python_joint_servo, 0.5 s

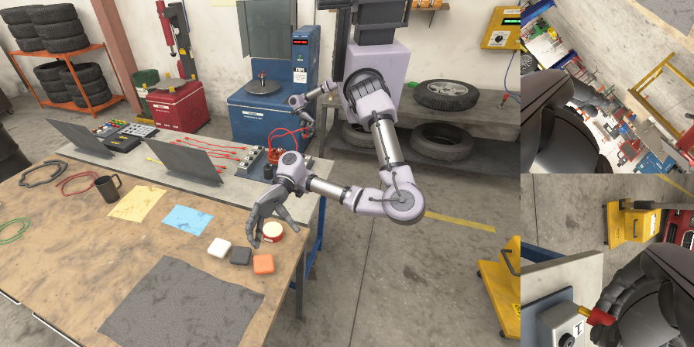R joints -24 56 72 -92 95 -48, 197 -436 149, 19 72 -67, -95 -4 -31, 12, tips 15 33 124, 22 60 125, 5 59 125, -12 43 55, -28 40 51. L joints -27 62 131 -18 -101 0, 318 585 446, -25 95 -18, -93 -19 30, 96, tips 15 12 123, 26 -105 124, 5 -106 125, -16 -106 122, -40 -102 103. Torso joints 693. Base. Camera 269 1049 1019, 12 -78 -61, -99 -9 -8
right.servo_j([-0.411, 0.982, 1.260, -1.601, 1.660, -0.839])
right.gripper.move(0.012)
right.move_thumb(0.015, 0.033, 0.124)
right.move_index(0.022, 0.060, 0.125)
right.move_middle(0.005, 0.059, 0.125)
right.move_ring(-0.012, 0.043, 0.055)
right.move_little(-0.028, 0.040, 0.051)
left.servo_j([-0.469, 1.080, 2.284, -0.311, -1.760, -0.005])
left.gripper.move(0.096)
left.move_thumb(0.015, 0.012, 0.123)
left.move_index(0.026, -0.105, 0.124)
left.move_middle(0.005, -0.106, 0.125)
left.move_ring(-0.016, -0.106, 0.122)
left.move_little(-0.040, -0.102, 0.103)
torso.move(0.693)
base.move(0.000, 0.000, 0.000)

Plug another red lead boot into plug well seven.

right.servo_j([-0.502, 0.940, 1.322, -1.462, 1.542, -0.763])
right.gripper.move(0.000)
right.move_thumb(0.019, 0.063, 0.111)
right.move_index(0.021, 0.043, 0.118)
right.move_middle(0.005, 0.045, 0.118)
right.move_ring(-0.012, 0.042, 0.056)
left.servo_j([-0.472, 1.085, 2.284, -0.308, -1.761, -0.001])
